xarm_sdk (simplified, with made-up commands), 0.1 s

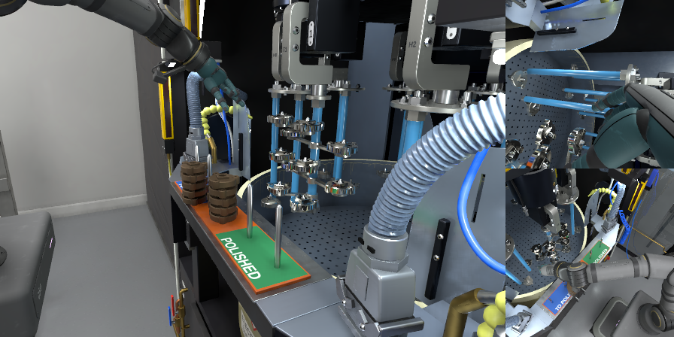R 567 147 1089, 44 -43 -79, 70 71 0, 61, tips 13 -11 103, 13 89 104, 5 37 63. Base. Camera 283 -549 1163, 41 86 -29, 90 -43 1
arm.set_servo_cartesian([566.6, 147.2, 1088.9, 179.9, 38.0, 135.3])
arm.set_gripper_position(640)
arm.move_thumb(12.8, -10.5, 103.2)
arm.move_index(13.1, 88.8, 103.9)
arm.move_middle(5.4, 36.7, 62.8)
base.move(0.0, 0.0, 0.0)

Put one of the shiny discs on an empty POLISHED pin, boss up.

arm.set_servo_cartesian([578.2, 132.5, 1089.0, 179.7, 40.5, 139.2])
arm.set_gripper_position(576)
arm.move_thumb(12.8, -4.5, 104.2)
arm.move_index(13.1, 82.8, 104.9)
arm.move_middle(5.6, 37.0, 62.7)
base.move(0.0, 0.3, 0.0)
